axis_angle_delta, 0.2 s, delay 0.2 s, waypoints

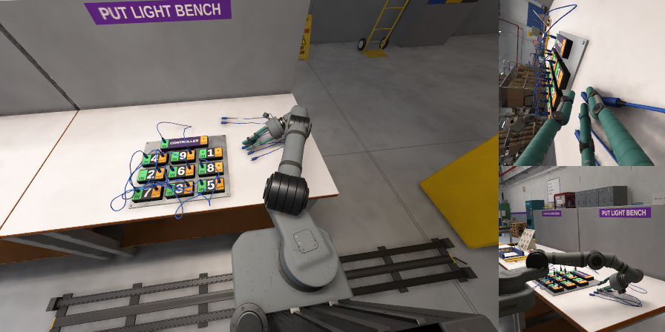R 630 86 17, -14 89 -44, 89 -8 -46, 29. Base. Head -8 55. Camera 11 159 709, 57 -8 -82, -14 -99 0

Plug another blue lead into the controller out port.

position: 0.0 0.0 -0.3
base: 0.0 0.0 0.0
head: -0.2 0.0
